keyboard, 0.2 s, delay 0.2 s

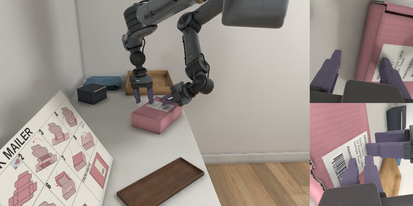R 45 436 1043, -74 53 42, -46 -85 26, 13. L -46 459 1100, 16 98 -8, 86 -18 -49, 64. Base. Camera 535, 0 39 92, 100 -1 0

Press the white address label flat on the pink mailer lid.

R> a3 f8 s1 L> x1
